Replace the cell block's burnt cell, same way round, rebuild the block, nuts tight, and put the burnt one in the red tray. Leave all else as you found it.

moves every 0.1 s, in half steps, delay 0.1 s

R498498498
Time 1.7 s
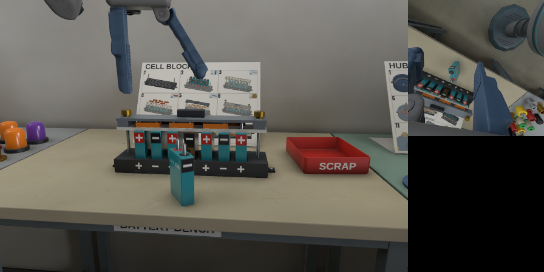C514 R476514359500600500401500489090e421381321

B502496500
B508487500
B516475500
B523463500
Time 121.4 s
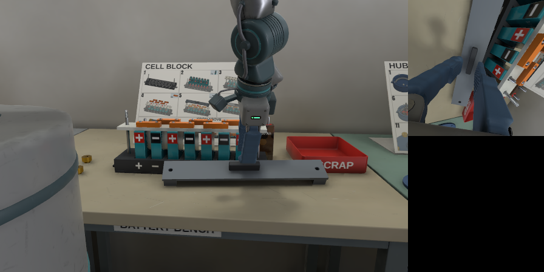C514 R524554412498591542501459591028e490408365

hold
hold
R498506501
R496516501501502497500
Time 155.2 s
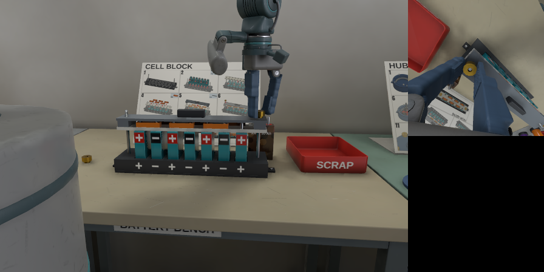C514 R532537432500600499403500477024e479410381

R499498510500618500500
R503498508500618500500
R504498507502616499500
R508498505501616497500
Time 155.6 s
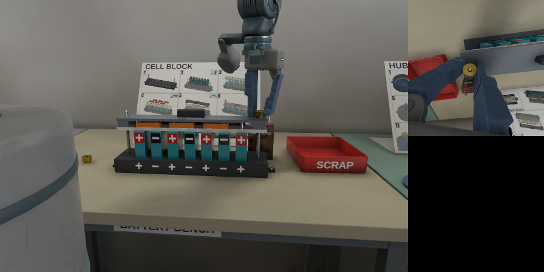C514 R533537434499600500420500560024e480411383

R508498503499618499500
R510498502498618499500
R512498498498618499500
R511498496498618498500
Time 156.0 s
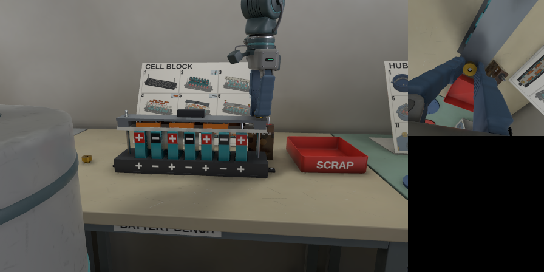C514 R535537436499600500495500600024e481413383

R510498493498616498500
R510498491498616499500
R508498489497618499500
R505498488497618500500
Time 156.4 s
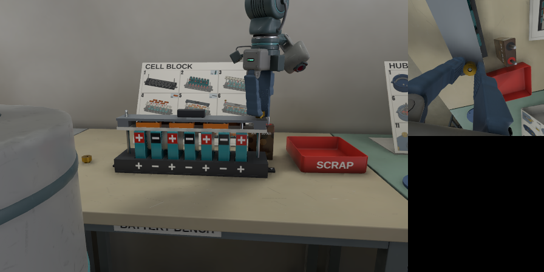C514 R537537435500600501573500568024e482413383

R504498485497616500500
R500498485497616501500
R499496485498614502500
R496498486498596502500
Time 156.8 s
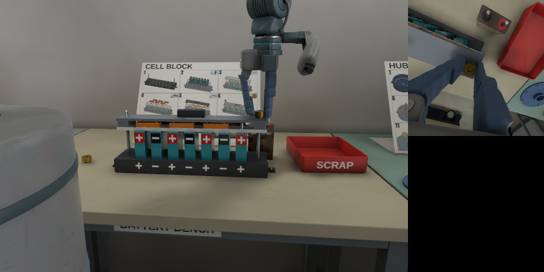C514 R538537432501600500599500488024e482413381

R496498491498572502513
R497496493499540503500
hold
R496498498500500500500
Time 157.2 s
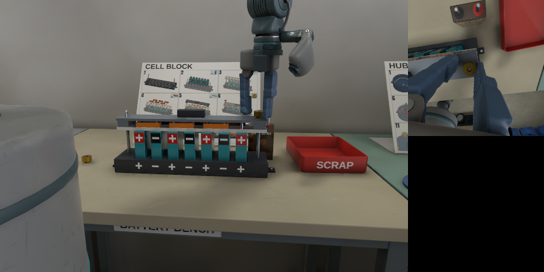C514 R538537431500600500584500446037e482412381

R497498499500492500500
R502496503500452500500
R509496507500406500500
R505498511502386499500
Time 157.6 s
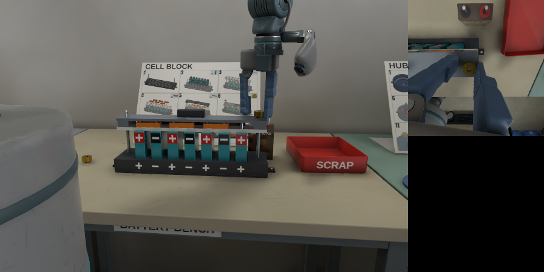C514 R538537431500600500595500468037e482413381

R499496515502382500500
R494496514500382500500
R491496512500382500500
R488498510503384499500
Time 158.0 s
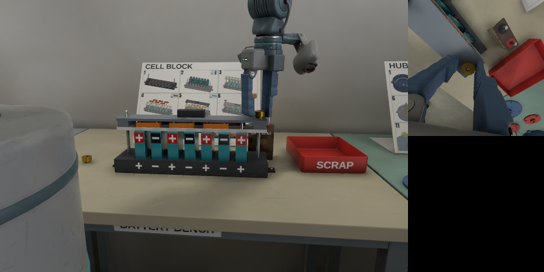C514 R539537434500600499591501543037e483414383

R485498506503384500500
R484496503502382499500
R483496502500382500500
R481496499500382500500
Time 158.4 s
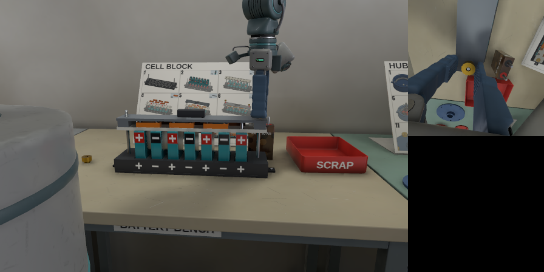C514 R536537436500600500514500599037e481414384

R482496494500382500500
R484496491502384500500
R486498487501384503500
R489498485499384502500
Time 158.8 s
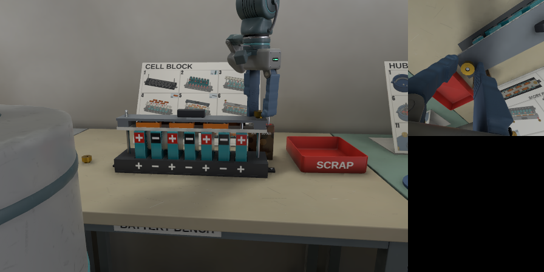C514 R532537436500600500433500575037e479412383

R493496483500382500500
R494496481500382500500
R499496482500384500500
R501498482500384500500
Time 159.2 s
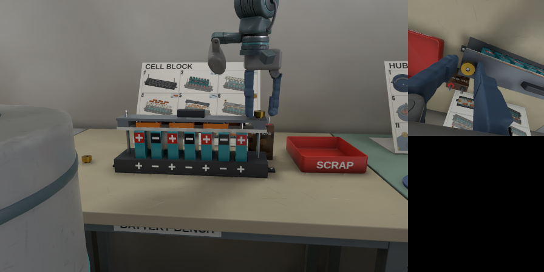C514 R531537432500600500400500497037e479410382

R505498483500382500500
R508498486500382500500
R511496488500382500500
R512496489500382500500
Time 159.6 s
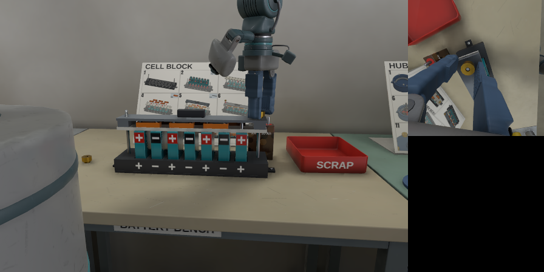C514 R533537429500600500439500421037e479409380

R512498493500386500500
R511498501500406500500
R507498505500430498463
R502496502500460498500
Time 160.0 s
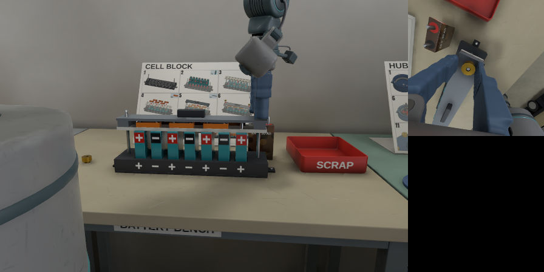C514 R535537429499600500510500401037e481410380

R500496500
hold
hold
hold
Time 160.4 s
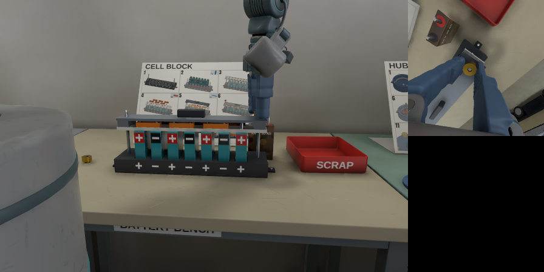C514 R536537430500600500522500402024e481411380

hold
hold
R493498496500550500500
R488498497500598500500
R486498499500618500500
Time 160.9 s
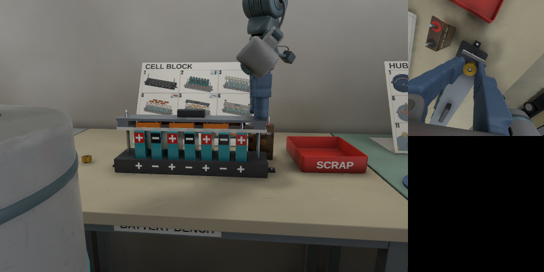C514 R535537430500600500497500400024e481410380

R486498502500618500500
R489498504500618500500
R490498507501618502500
R493498507501618501500
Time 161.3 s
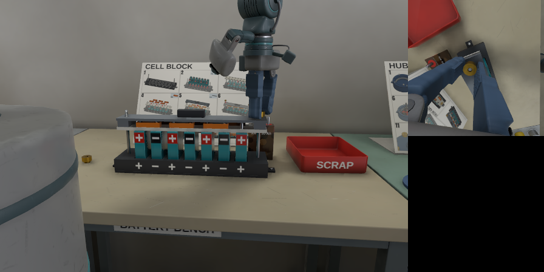C514 R533537431500600499421500438024e480410381

R495498508502620501500
R497498509502620501500
R499498510502618500500
R503498508500618500500
